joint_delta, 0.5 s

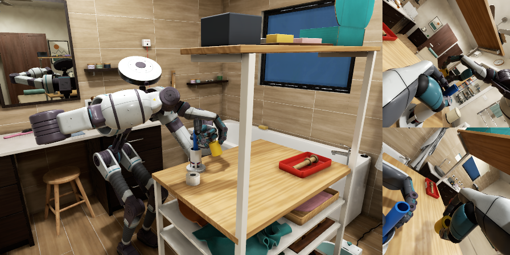R joints 141 58 -89 116 72 -50 23, 776 -142 177, 37 3 -93, 69 65 30, 35, tips 21 28 153, 29 82 154, 7 84 154. L joints 62 17 -23 131 45 -54 85, 650 -95 156, 1 -100 -6, -100 0 -4, 16, tips 22 -40 153, 29 -76 154, 6 -76 155. Torso joints 281. Camera 1319 -942 519, -61 74 -28, 77 63 -2

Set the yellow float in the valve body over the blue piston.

R500500500500500500500485t501515497i500492498m500493497 L476506496494503525480485t502478492i500514495m500509497
